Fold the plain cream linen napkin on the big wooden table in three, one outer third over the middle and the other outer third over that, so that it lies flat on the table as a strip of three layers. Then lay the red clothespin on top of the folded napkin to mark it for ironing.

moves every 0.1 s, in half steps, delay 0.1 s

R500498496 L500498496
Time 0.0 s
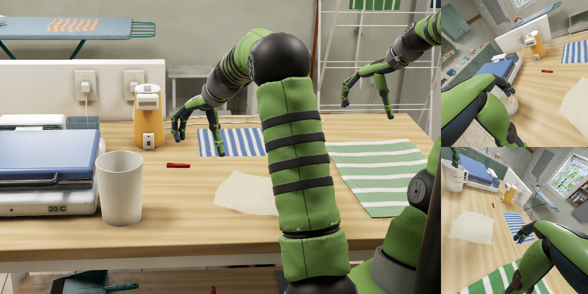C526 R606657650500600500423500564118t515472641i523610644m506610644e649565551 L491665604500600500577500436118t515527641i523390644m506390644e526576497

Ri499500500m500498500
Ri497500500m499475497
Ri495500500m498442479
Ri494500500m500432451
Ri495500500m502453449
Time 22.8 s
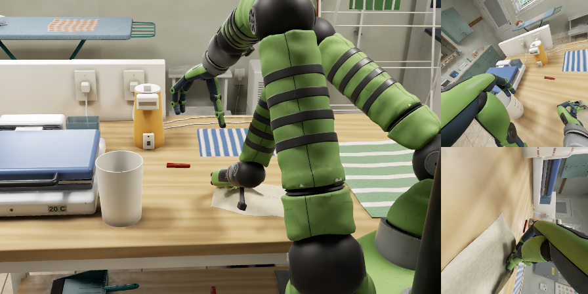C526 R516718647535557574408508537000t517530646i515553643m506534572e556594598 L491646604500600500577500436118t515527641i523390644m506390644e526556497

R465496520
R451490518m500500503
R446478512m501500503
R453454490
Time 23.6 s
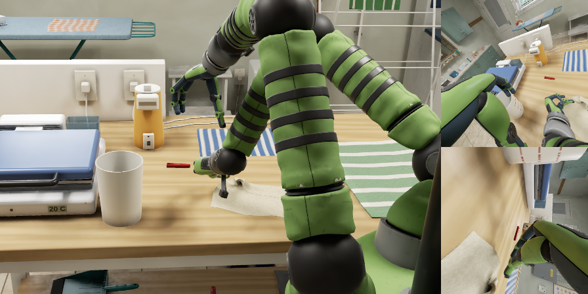C526 R508708642534559573407507537008t516523647i515560644m507531576e557586593 L491646603500600500577500436118t515527641i523390644m506390644e526556497

R590482408491500509500m500501503
R590484406491500507500t499499499
R587486410491502507500m499501504e533464494
R581488415491502505500e529470495
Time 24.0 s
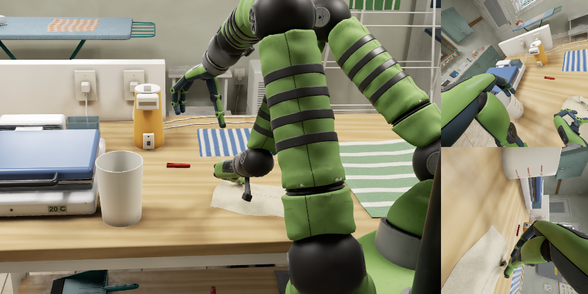C526 R522705628530564570407504536007t517524647i515560644m507532577e564577591 L491646604500600500577500436118t515527641i523390644m506390644e526556497

R576488424491502505500m500501504
R564490433493502505500m500501504
R557490442494502503500m500502503
R546492453496502503500m500501503
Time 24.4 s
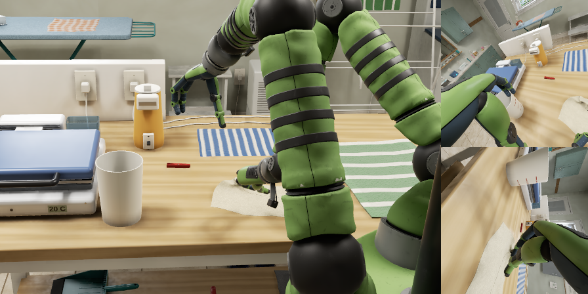C526 R535704614528569567407502537006t517525647i515560644m506533580e568573590 L491646604500600500577500436118t515527641i523390644m506390644e526556497

R537492462m500501502
R521496476498500502500
R510498487
hold
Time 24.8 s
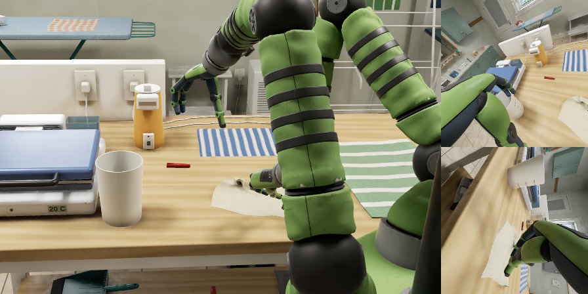C526 R540703608527571565407501537007t517525647i516560644m506533581e569572589 L491646604500600500577500436118t515527641i523390644m506390644e526556497

hold
R501496510493504505500t499503498i500497499
R499494524486510512500i500494500
R499492540480514520500
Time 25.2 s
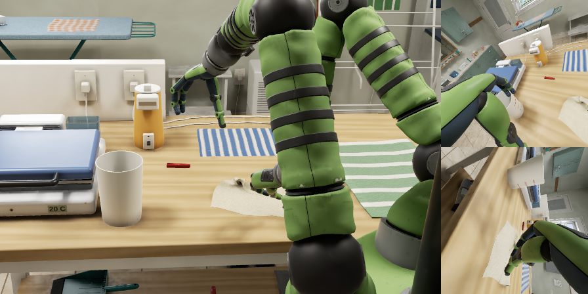C526 R540703611526575560409500540000t517532646i516557644m506534582e572571591 L491646604500600500577500436118t515527641i523390644m506390644e526556497

R498492546475518523500i499495500
R498490552471518525500t498496499
R498490552469518526500
R498490554471518527500i500499500
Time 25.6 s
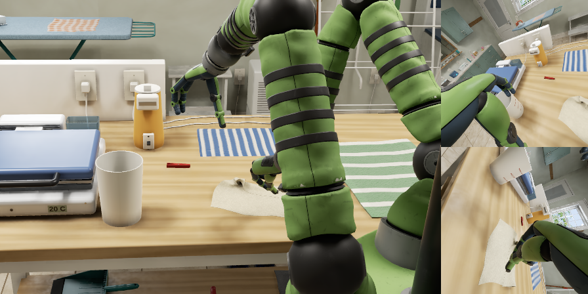C526 R539703618521586546413495550000t517532646i515554644m506534582e586567596 L491646604500600500577500436118t515527641i523390644m506390644e526556497

R500492552471518527500
R500494552471520527500
R500494552471520527500t498496500
R500496552471520527500
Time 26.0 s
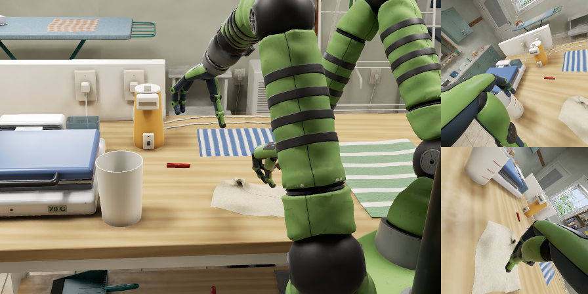C526 R539702628509597524422491562000t517531646i515554644m506534582e598566599 L491646604500600500577500436118t515527641i523390644m506390644e526556497

R500498552471518527500
R500502554470518529500
R499504556470518529500
R501506559471520527500
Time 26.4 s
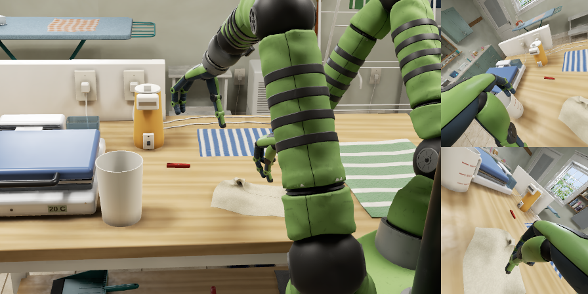C526 R538703636496600508430491571000t516530646i515554644m506534582e608568605 L491646604500600500577500436118t515527641i523390644m506390644e526556497

R501508561471520527500
R501512563471518527500i501500500
R501514563471518527500
R501516563471518527500
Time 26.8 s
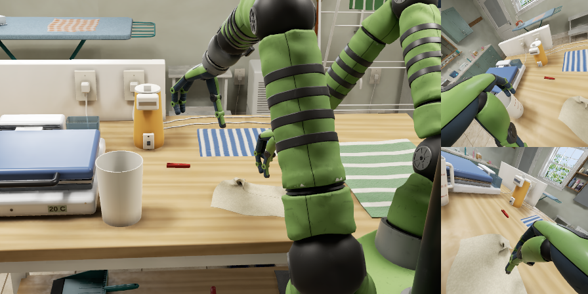C526 R537706648478597489442496581000t516530646i516554644m506534582e618576613 L491646604500600500577500436118t515527641i523390644m506390644e526556497

R499516560471520527500
R499518560473518527500i499500500
R499518556473518525500
R500514548477516521500
